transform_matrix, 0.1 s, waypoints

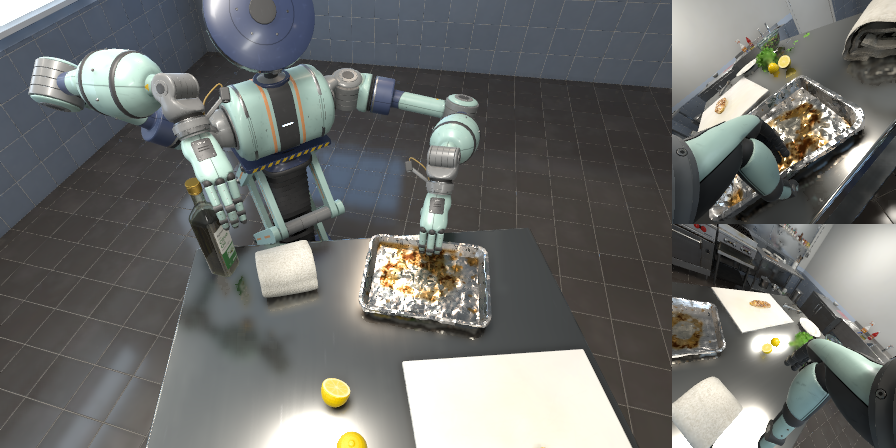R 453 -261 304, 0 0 -100, 100 0 0, 96, tips 15 -12 123, 21 106 124, 4 106 125, -13 107 122. L 561 165 33, -1 1 -100, -75 67 1, 35, tips 15 -21 124, 21 -71 125, 4 -71 125, -12 -71 122. Camera 1081 -341 842, -62 30 -72, 48 87 -5
right matrix: 0.000 1.000 0.000 0.453 1.000 0.000 -0.001 -0.261 -0.001 0.000 -1.000 0.304; gripper: 0.096; thumb: 0.015 -0.012 0.123; index: 0.021 0.106 0.124; middle: 0.004 0.106 0.125; ring: -0.013 0.107 0.122
left matrix: -0.666 -0.746 -0.006 0.561 -0.746 0.666 0.006 0.165 -0.001 0.009 -1.000 0.033; gripper: 0.035; thumb: 0.015 -0.021 0.124; index: 0.021 -0.071 0.125; middle: 0.004 -0.071 0.125; ring: -0.012 -0.071 0.122

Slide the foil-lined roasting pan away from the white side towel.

right matrix: 0.000 1.000 0.001 0.453 1.000 0.000 -0.001 -0.261 -0.001 0.001 -1.000 0.304
left matrix: -0.655 -0.756 -0.007 0.560 -0.756 0.655 0.000 0.165 0.004 0.005 -1.000 0.032; gripper: 0.025; thumb: 0.015 -0.026 0.124; index: 0.021 -0.066 0.125; middle: 0.004 -0.064 0.125; ring: -0.012 -0.065 0.122
